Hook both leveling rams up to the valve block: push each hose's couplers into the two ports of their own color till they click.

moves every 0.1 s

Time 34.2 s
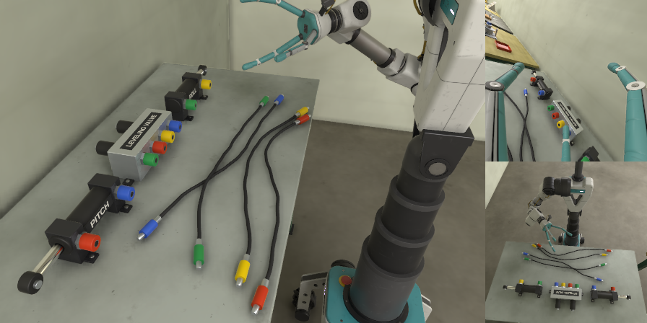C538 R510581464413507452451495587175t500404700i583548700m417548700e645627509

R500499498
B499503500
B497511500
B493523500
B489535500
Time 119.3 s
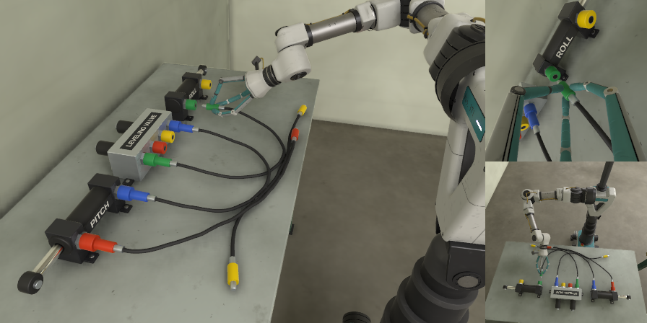C538 R481648510421557524556582491015t500488697i512507698m485507698e620573509

R486502502501497504500
R487500501
R490499501
R492498501t500520493m547481474
R493498501
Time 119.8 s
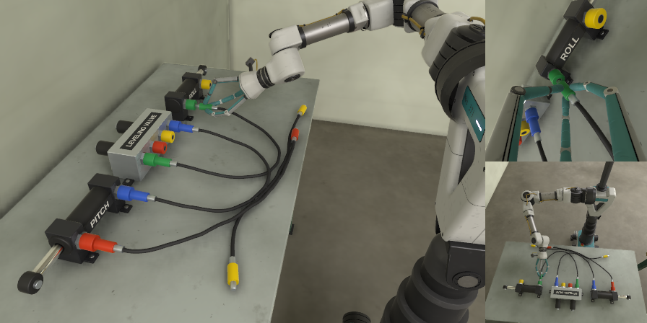C538 R476648511419554523554584492015t500488697i512507698m485507698e615572509

R492498500501500500500
R491498500
R489498501
R487498501
R487498501e484496500
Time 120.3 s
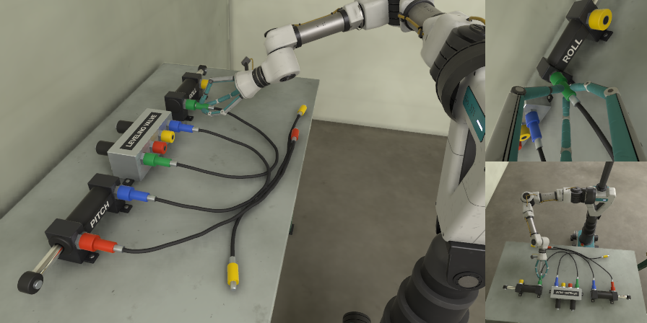C538 R473648512419555523554584493016t500490697i512509698m485509698e612571510

R486498501t500518494i454481474m548481473e485495500
hold
Rt500526488i460474477m542475477
R495500500
R499500499
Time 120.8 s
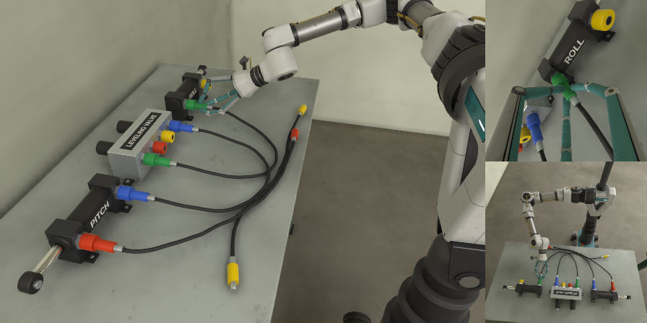C538 R471648512420555523555583493015t500491696i512509698m485509698e609570510

R502500498
R504500497
hold
R503499497i460477477m542477477
hold
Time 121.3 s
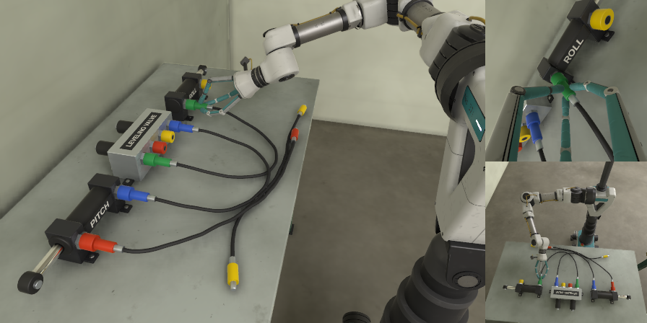C538 R472648512419554523554584493015t500490696i513507698m485507698e611571510

hold
R501499498t500514495i478488491m522488491
Rt500499500i500500501m500500501
Ri501500500m499500500
Rt500499500i501501500m499501500
Rt500499500i501501499m499501499
R501498498t500498500i501501500m498501500
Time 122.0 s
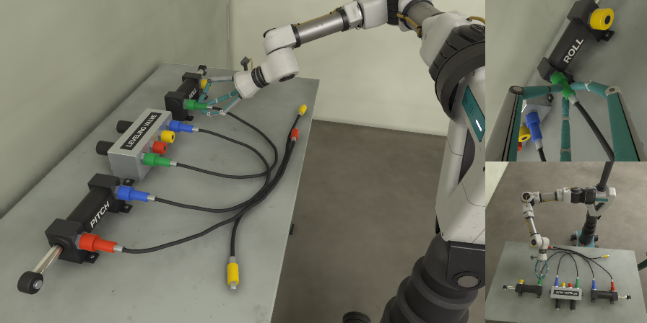C538 R472648512419554523554584493021t500486697i516509699m482509699e611571510

R504496498i502501500m498501500
R507492497t500498500i501501500m499501500
R513485496500501500500t500499500i501501500
R519478494500503500500t500495501i503502500m499502500
R527475492499508500500t500492502i505503500m497503500
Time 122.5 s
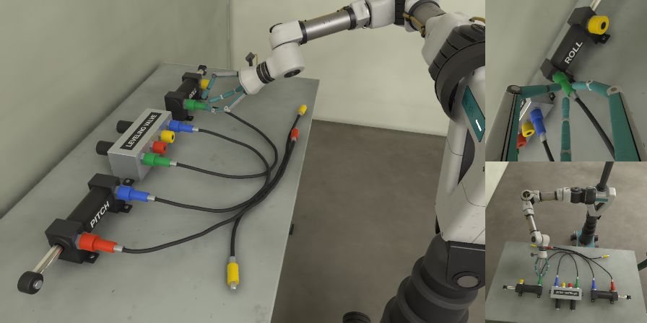C538 R477643511420554525554584492028t500482697i518511699m481511699e616571509

R533476491498514500500t500492502
R538481491498521500500t500495501
R540486492498525500500i501501501
R541490492498528500500t500499501
R542493493498529500500
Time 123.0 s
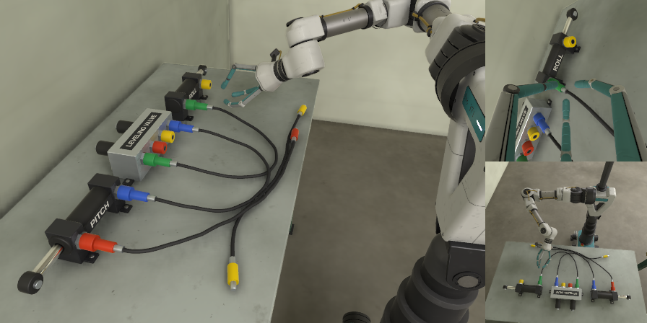C538 R494637509432556547548583472038t500475699i522513700m478513699e623572508

R542495494498530500500
R542496495498530500500t500499500
R542497496498530500500
R541498496498529500500e473491503
R541499496498529499500e470489501
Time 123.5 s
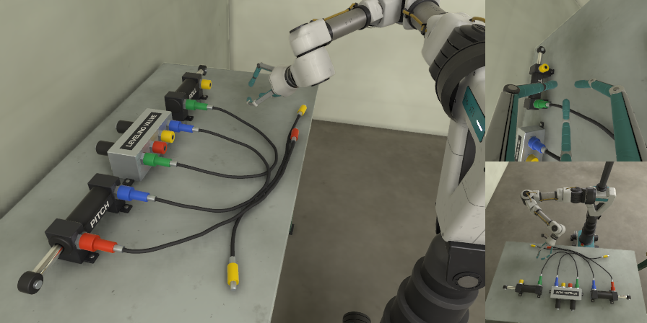C538 R514636508457557570530582451039t500474700i522513700m478513699e615570510

R541499496497529499500
R541500497497530499500
R541501498497530499500
R540504499498530499500
R539507500498529499500
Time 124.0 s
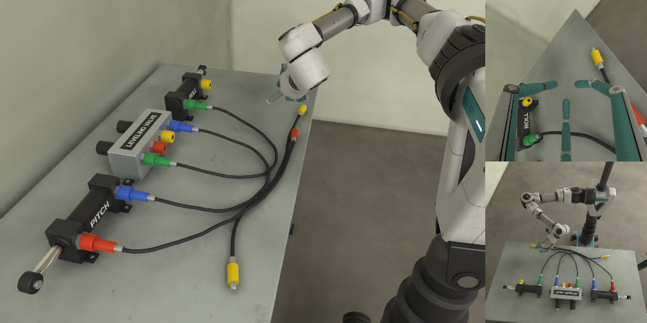C538 R534637508490561579506579439039t500474700i522513700m478513699e603567510

R536513502498529500500
R533519503498529500500e486500499
R524523504497528500500e482500497
R515523505498527500500
R507519504498521500500
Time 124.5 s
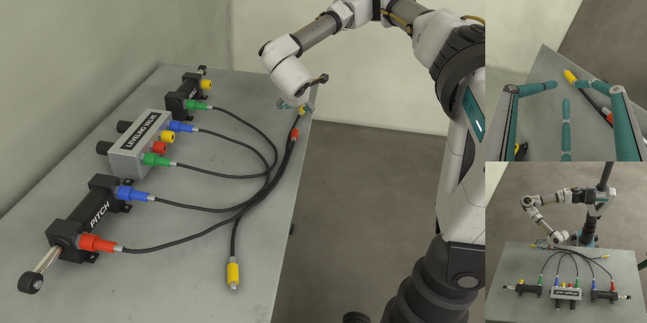C538 R547647510523563574480577440039t500474700i522513700m478513699e595567509

R503513503498515500500
R501506500499508500500
hold
hold
hold
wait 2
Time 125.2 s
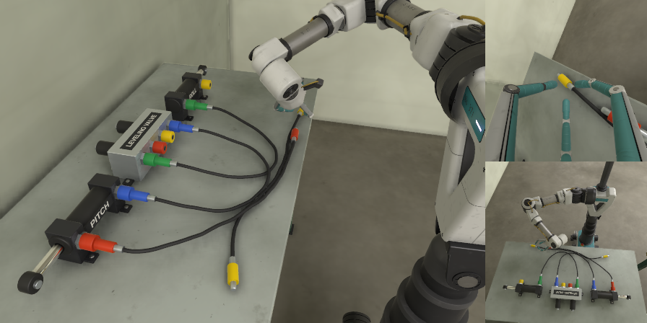C538 R548649510530564570475577441039t500474700i522513700m478513699e592569508

R500498500
hold
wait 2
R502501502
R503505506
R506510513
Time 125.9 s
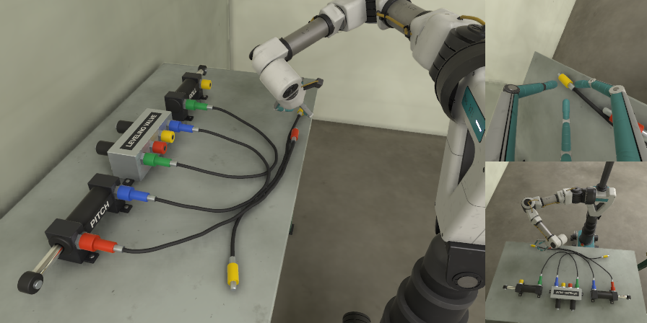C538 R548650511530564570475577441039t500474700i522513700m478513699e593569509

R507514518
R508516520
R508516518
R508514515500500500500
R506511512
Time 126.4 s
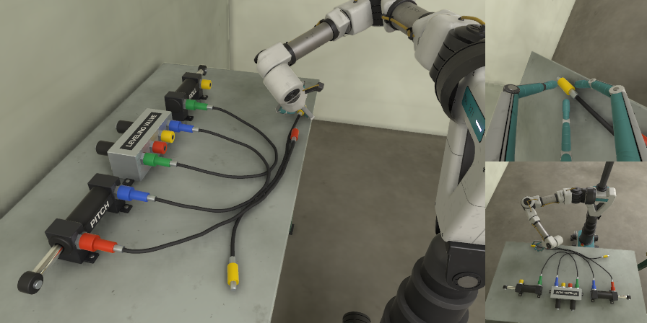C538 R551657519530564570475577441039t500474700i522513700m478513699e598571509

R504507508
R503504505t500503500i497498500m501499501
R502503502t500506500i495498500m503498501
R502504501m504499501
Rt500506500i495499500m505499500
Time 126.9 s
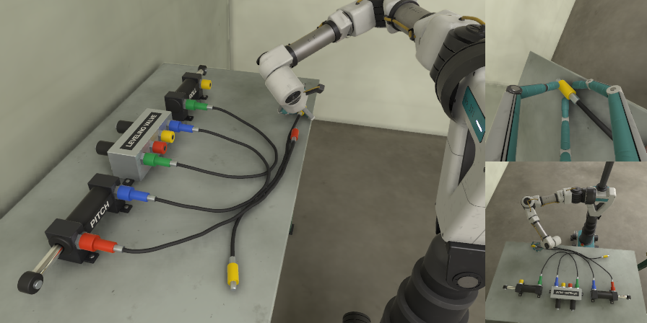C538 R552659522530564570475577441028t500479700i518508699m481508699e600572509

Rt500506500i496499500m505500500
Rt500501500i496500501m505500501
Ri500502500m500503500
Rt500514495i485493494m516494494
Rt500528489i469485485m531485485
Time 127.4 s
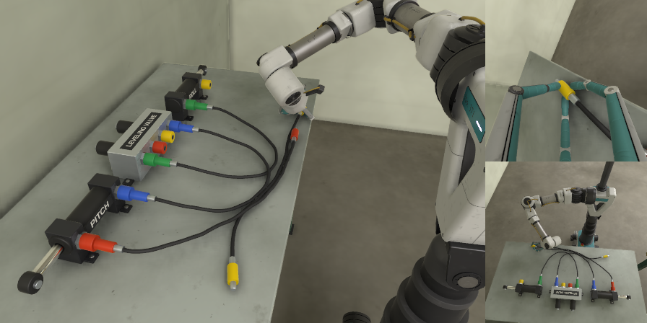C538 R552660522530564570475577441020t500482699i514506698m485506699e600572509

Rt500537484i458478477m542478477
R500499498
R499496498t500533486i459478477m542478477
R498492499499499500500
R496481499500494499500t500531488i458479477
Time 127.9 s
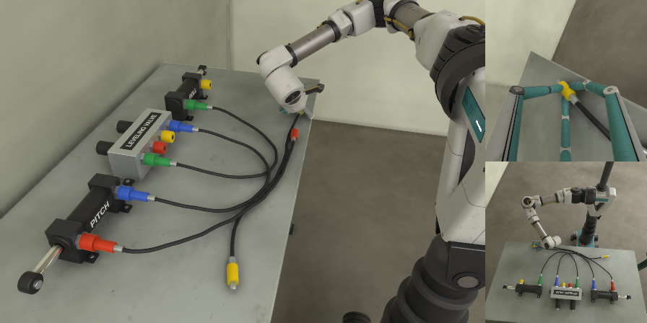C538 R552659522530564570475577441016t500488697i513506698m486507698e600572510

R495471500501489498500t500528488i458479476m543476475
R490462501503482497500
R486460504503477496500
R478462507504473496500
R472468510504472495500t500527489i457478476m544478475
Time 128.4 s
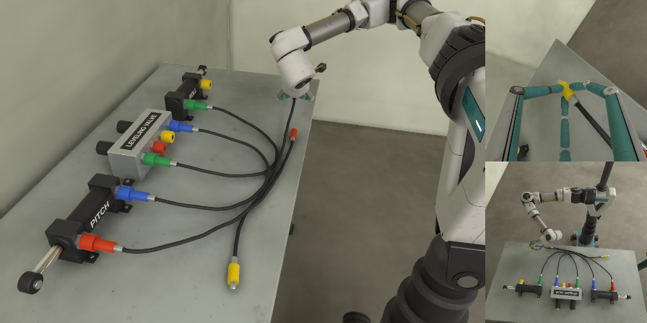C538 R544643525510561579498579439015t500488697i513506698m485505698e609570510

R466476512505471495500
R463483514505471495500
R461489515504471496500i457478475m545479475
R461493516504471496500
R460496516504471495500
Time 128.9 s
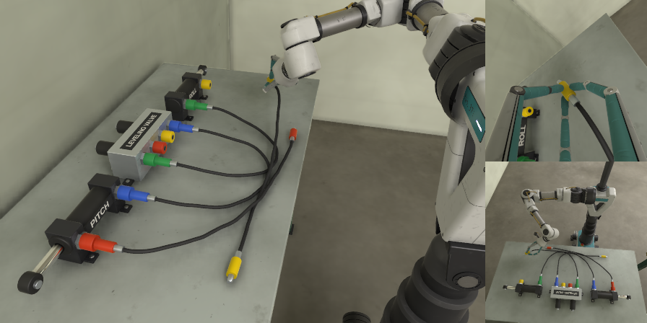C538 R526638532480556580528582450015t500488697i513506698m485506698e618571509

R460499517504471495500
R459500517504471495500t500526490i457479475m546480474
R459501517504470496500
R460504517504470496500
R461508517504470496500
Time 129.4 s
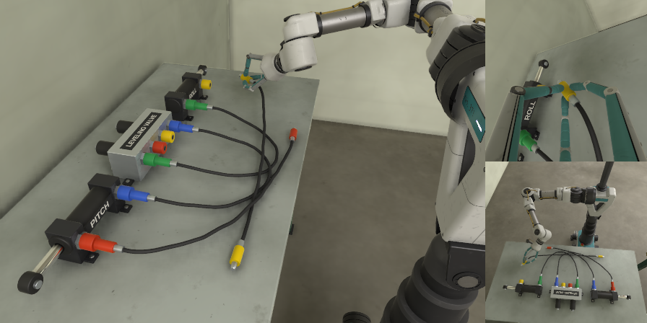C538 R506639540451554568552581473015t500489697i513507698m485506698e625573508

R464513516504470496500t500525490i456479475m547481474
R468516515503471496500
R477518512503472496500
R484518509503473496500
R492514505503478497500
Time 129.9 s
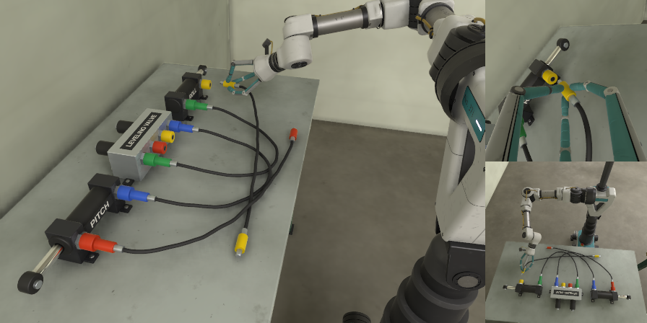C538 R493646544431556546564577501015t500489697i513507698m485506698e627574508

R496509503502485498500t500524491i456479474m547482474
R499504500501492499500
R500501499
hold
Ri455479474m548483474
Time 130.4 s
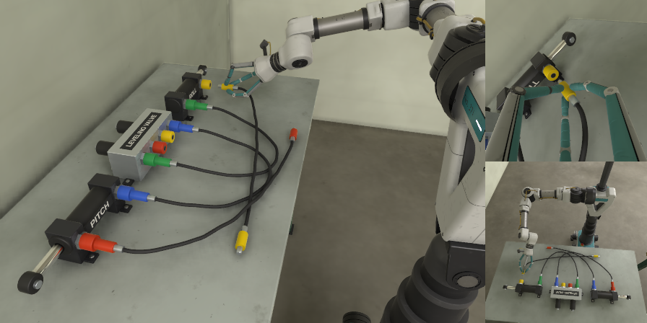C538 R492648545428556540564576509015t500489697i513507698m485506698e628574508

hold
hold
Rt500523492i456480475m547483475
hold
hold
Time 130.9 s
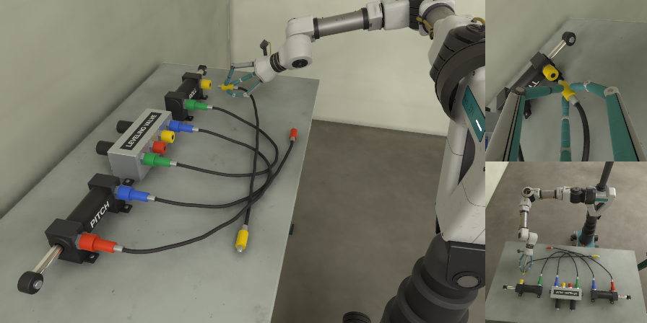C538 R492648545428556540564576509015t500489698i513507698m485507698e628574508

R501498497t500522491i455480474m548484474
hold
hold
hold
R496499501501497503500
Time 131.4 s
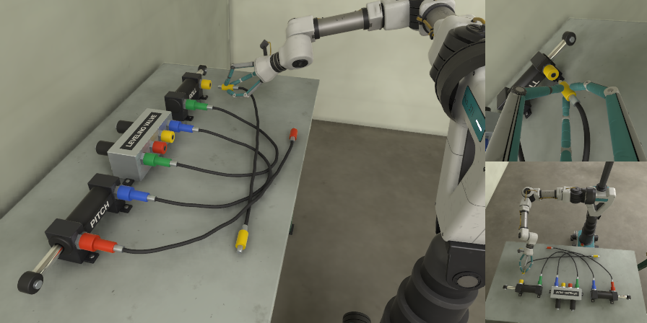C538 R492648544428556540564576509015t500489697i513507698m486508698e628574508

R491499503501495506500
R488500504502494507500
R487500503501495505500t500521492i455481475
R488499502501497503500
R490498501
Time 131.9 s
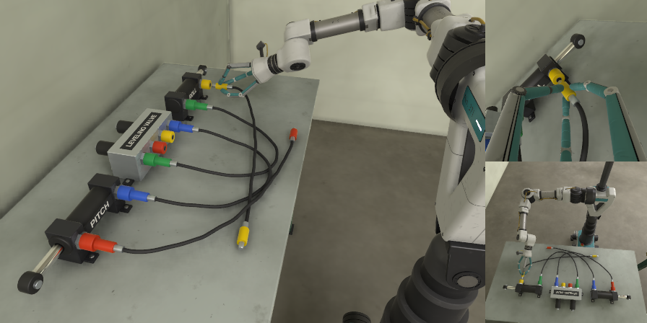C538 R486648546421550536558581514015t500489698i513507698m486508698e625574508

R492498501
R493498500
R492498500
R491499500
R489499500t500520493i454482474m548482473
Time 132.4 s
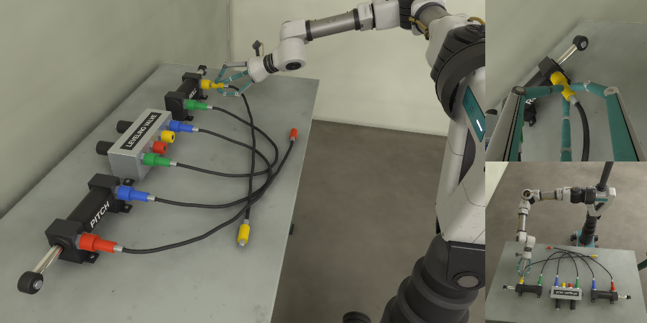C538 R483648548421550536557581514015t500489697i513507698m486508698e621574509

R487499500
R488498501
R487498501
R489499501
Rt500527486i461473477m542475477
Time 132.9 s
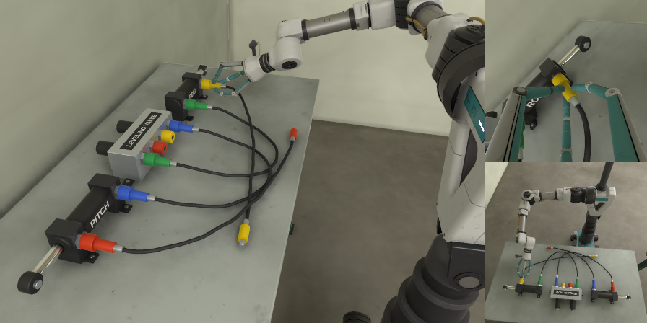C538 R480648548421550536558580514016t500491697i512511698m485510698e618574509

R496500500
R499500499
R503500498
R505499497t500526488i460477477
hold
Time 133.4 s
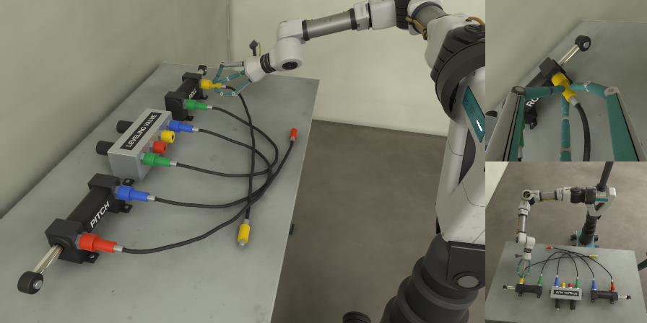C538 R481648548421550536557581514014t500491696i513508698m485507698e619574509

hold
Ri459478478m542479478
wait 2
R502499498t500514495i478488491m523489491
Rt500499500i500500501m501500500
Ri501500500m499500500
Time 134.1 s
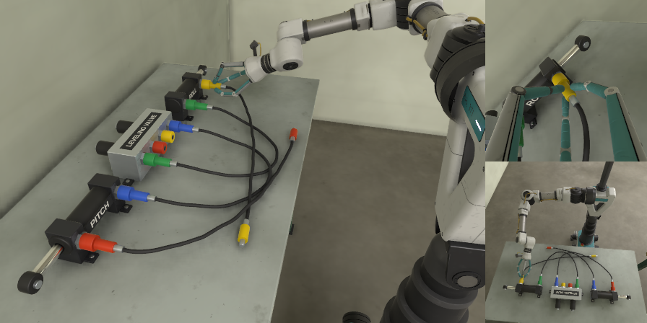C538 R481648548421550536557581514018t500489696i514508699m483508699e620574509

Rt500499500i501501500m499500500
Rt500499499i501501499m499500499
R501498498t500498499i502501499m499501499
R505495496i502501499m498501499
R509490494t500499500i501501500m499501500
R517481490500501501500t500499500i501501500
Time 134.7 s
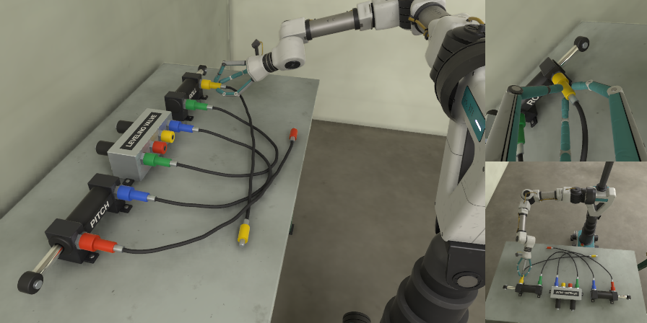C538 R483646547421550536557581514024t500487695i517510698m480509698e622574509

R524474484500502501500t500494502i504502501m498502501
R532474472498508501500t500491503i505503501m498503501
R536477461497514501500t500491503m498503501
R536483451496521502500t500494502e523507493
R534488448495525504500m499501500
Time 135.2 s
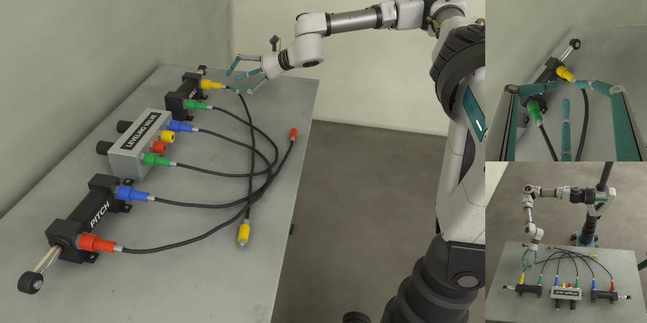C538 R497637533427550547557582501037t500476699i522513699m478512699e635575506

R532493445495528504500i501500500
R531495444494529504500t500499500
R531497443494529504500
R531498444494530504500e436485511
R531500444494530504500e422481509
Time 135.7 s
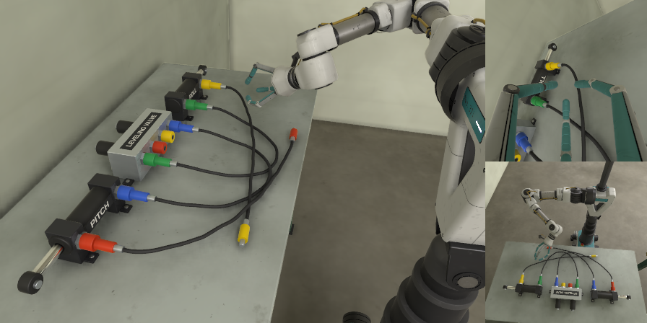C538 R512636511449551569545585471038t500474699i522513699m478513699e623573509

R530499445494530503500e410480502
R530499445494530503500
R529500444494529502500e400478484
R528501446494528502500e398461471
R527501450495527502500
